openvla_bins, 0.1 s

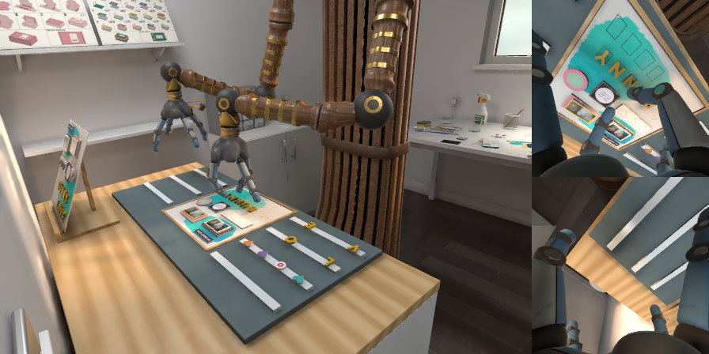R -353 -146 1398, 5 93 36, -79 26 -55, 195, tips 0 -110 179, 146 0 158, 0 109 178, -146 0 158. L -114 42 1100, -1 95 31, 79 -18 58, 38, tips 0 29 179, 146 0 158, 0 -28 179, -145 0 159. Base. Camera 505, -6 -93 -36

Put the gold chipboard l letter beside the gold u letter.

128 128 128 128 128 128 255 128 128 128 128 128 128 128 128 128 128 128 128 139 133 113 130 129 127 49 128 128 128 128 128 128 128 128 128 128 128 128 128 128 128
